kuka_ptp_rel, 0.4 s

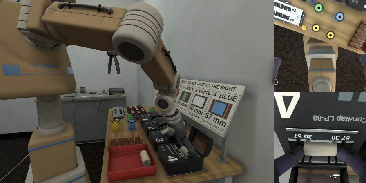R joints 75 57 -109 84 -41 -24 45, 459 -469 50, 38 -15 -91, 37 93 0, 47, tips 0 -32 146, 0 31 146. L joints 132 -12 -108 79 -70 45 -87, 347 -4 363, 0 0 -100, 0 -100 0, 126, tips 0 75 146, 0 -74 147. Torso joints 607. Base. Camera 46 -743 367, 54 83 -16, 84 -55 -1

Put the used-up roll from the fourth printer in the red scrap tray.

R: PTP_REL {A1 4.48, A2 3.26, A3 2.22, A4 7.77, A5 -9.00, A6 -1.34, A7 4.52}
R: GRIP(31.6)
R: SET_thumb({thumb_x 0.0, thumb_y -1.2, thumb_z 0.4})
R: SET_index({index_x 0.0, index_y 1.4, index_z 0.4})
L: PTP_REL {A1 0.01, A2 0.10, A3 0.10, A4 0.18, A5 -0.01, A6 -0.09, A7 0.10}
